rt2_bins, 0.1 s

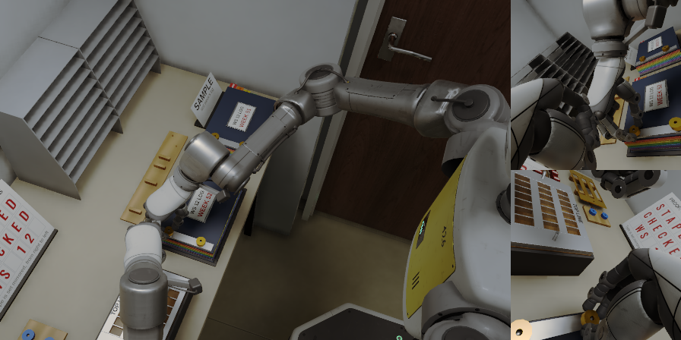R 635 -12 66, -1 -1 -100, 64 77 -1, 13, tips 16 36 134, 26 65 136, 7 65 134, -11 45 61. L 618 89 161, 13 -23 -96, -49 83 -27, 0, tips 25 -68 93, 24 -58 110, 6 -43 69, -11 -41 63. Base. Camera 346 483 1128, 12 -56 -82, -95 -31 8

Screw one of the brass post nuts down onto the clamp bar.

0 128 128 128 127 127 83 255 128 129 128 128 128 128 128 128 128 128 128 128 128 128 128 128 128 128 255 129 125 125 128 128 128 128 128 128 128 128 128 128 128 128
